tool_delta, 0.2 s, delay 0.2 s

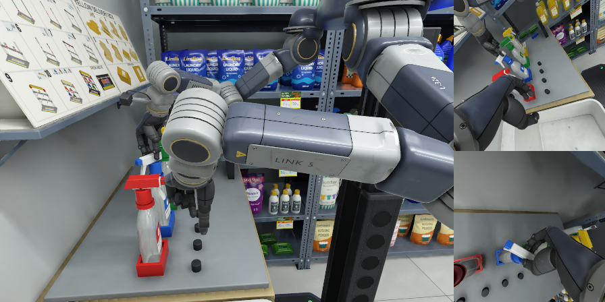R -224 275 682, 17 97 -14, -77 22 60, 13, tips 15 33 124, 24 60 125, 6 61 124, -10 43 56, -22 42 51. L -53 281 382, 0 100 0, 30 0 -96, 38, tips 15 -20 124, 23 -73 125, 6 -73 125, -10 -41 66, -21 -39 60. Base. Camera 563, 0 36 93, 100 1 0

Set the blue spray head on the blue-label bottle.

R499500502500503516487t504527489i498488495m499488495r500500500l500499501 L500500500500500500499t500499500m500500500r500500500l500500500
